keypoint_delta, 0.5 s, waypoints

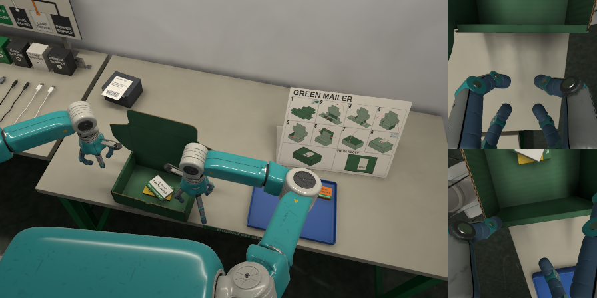R -31 1017 521, 0 100 0, 94 0 34, 67, tips 0 -40 123, 96 0 108, 0 40 123, -96 0 108. L -351 1010 646, 0 100 0, 50 0 -87, 43, tips 0 28 123, 28 0 123, 0 -29 124, -28 0 123. Base. Camera 1983, 5 82 57, 100 -6 0

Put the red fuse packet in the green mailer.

R643508490490500532510500464t500499500i500500500m500500500r500500500 L500500500498499504502499497t500500500i500500500m500500500r500500500 B500500500
